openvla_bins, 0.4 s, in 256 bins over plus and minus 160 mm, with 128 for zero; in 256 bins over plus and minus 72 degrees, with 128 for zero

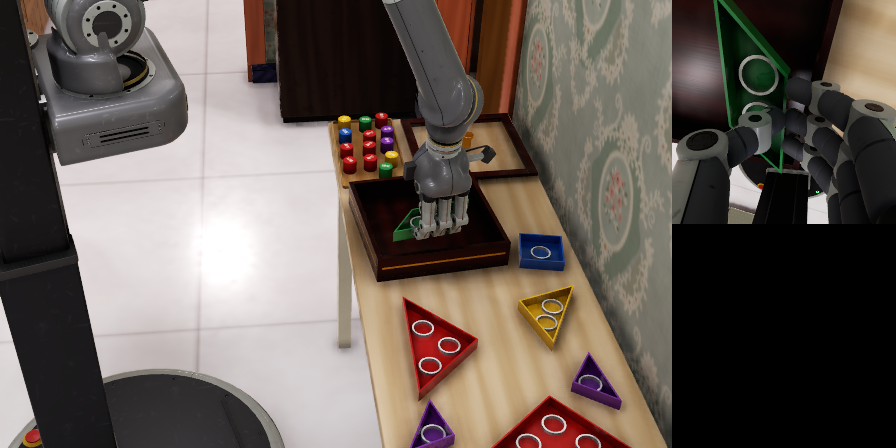R 174 -5 1714, -4 70 71, 29 69 -67, 0, tips 0 -11 175, 30 9 178, 0 9 178, -30 9 178. Base. Camera 1814, 0 -80 -60

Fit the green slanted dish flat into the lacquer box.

112 110 151 128 85 96 0 128 128 128 128 128 128 128 128 128 128 128 128 128 128 128
